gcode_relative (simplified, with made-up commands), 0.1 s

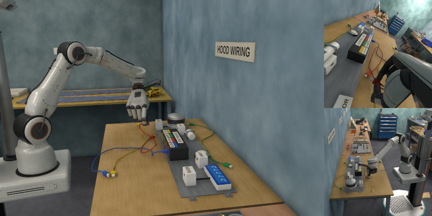R 571 156 48, 10 -9 -99, -36 -93 5, 3, tips 24 49 155, 26 81 157, 9 64 89, -14 61 80, -31 59 73. Base. Camera 251 -1172 483, 29 93 -24, 95 -30 -2

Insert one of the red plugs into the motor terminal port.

G91 G1 X3.9 Y20.2 Z-3.7 A0.3 B-0.6 C3.0 S0.2
